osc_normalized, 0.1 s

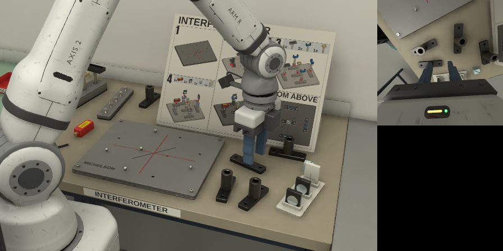R 375 -347 86, 0 -1 -100, 92 -40 1, 38. Base. Camera -528 -426 670, 84 21 -50, 25 -97 1

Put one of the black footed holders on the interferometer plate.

[0.000, 0.000, 0.000, 0.000, 0.000, 0.000, 0.30, -0.071, 0.000, 0.000]
